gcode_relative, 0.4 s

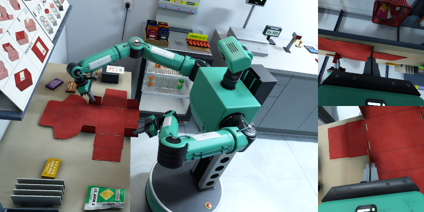R 676 -291 48, -46 12 -88, 25 97 0, 2. L 485 -14 50, 78 -20 -60, 25 97 1, 2. Base. Camera 804 818 1052, -33 -67 -66, -94 28 20

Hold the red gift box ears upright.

T1 G91 G1 X-18.6 Y4.6 Z13.4 A-4.9 B-19.1 C0.8 S0.5
T2 G91 G1 X34.9 Y-8.2 Z19.7 A8.7 B32.6 C2.9 S0.0
